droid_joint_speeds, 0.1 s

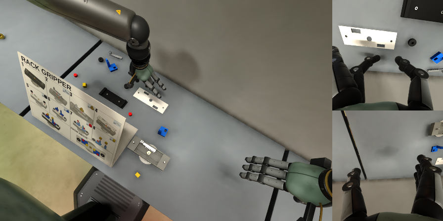R joints 153 65 -146 117 -84 22 40, 425 -418 1153, -1 0 -100, 0 100 0, 126, tips 0 -75 145, 23 74 147, 0 74 147, -23 74 147. L joints 98 16 -122 83 -60 8 69, 586 107 936, 5 1 -100, -3 100 0, 34, tips 0 27 145, 23 -103 129, 0 -25 147, -23 -101 130. Torso joints 832. Base. Camera 274 -121 1582, 37 10 -93, 51 -85 11

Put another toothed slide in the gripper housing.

[0.03, -0.01, 0.01, -0.01, -0.03, 0.04, -0.02, 0.00, 0.000, 0.000, 0.000, 0.000, 0.000, 0.000, 0.000, 0.000, 0.000, 0.000, 0.000, 0.000, 0.10, 0.40, -0.25, -0.08, 0.20, 0.09, -0.41, 0.73, 0.000, 0.000, 0.000, 0.000, 0.000, 0.000, 0.000, 0.000, 0.000, 0.000, 0.000, 0.000, -0.018, 0.000, 0.000, 0.00]
